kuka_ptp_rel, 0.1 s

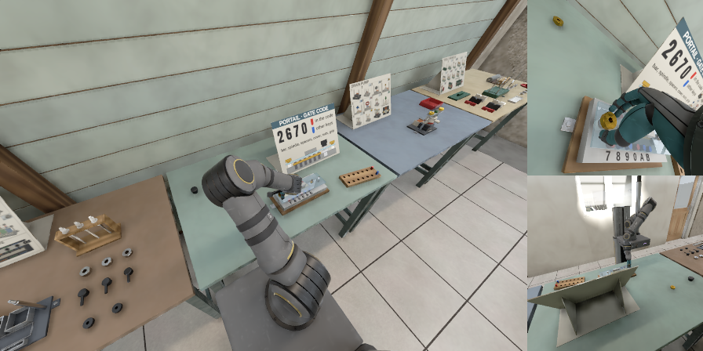R joints -24 49 -61 128 -59 -37 81, 417 -207 76, -2 0 -100, 89 -46 -1, 34, tips 12 17 104, 20 63 105, 5 63 105. Torso joints 591. Base. Camera 9 120 762, 59 -33 -74, -49 -87 0

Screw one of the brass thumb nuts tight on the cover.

PTP_REL {A1 4.17, A2 2.08, A3 0.41, A4 -4.38, A5 -5.31, A6 -7.73, A7 -6.68}
GRIP(35.0)
